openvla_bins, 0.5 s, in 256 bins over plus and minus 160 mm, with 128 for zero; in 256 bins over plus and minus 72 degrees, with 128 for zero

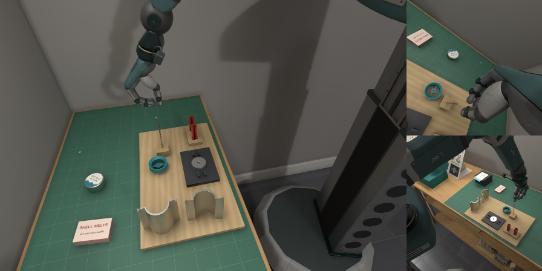R -153 -89 689, 30 72 62, -95 22 21, 4, tips 15 21 125, 20 40 114, 5 41 112. Camera 576, -3 -76 -65

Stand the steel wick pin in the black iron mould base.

130 164 147 128 126 127 16 128 128 128 128 128 128 128 128 128
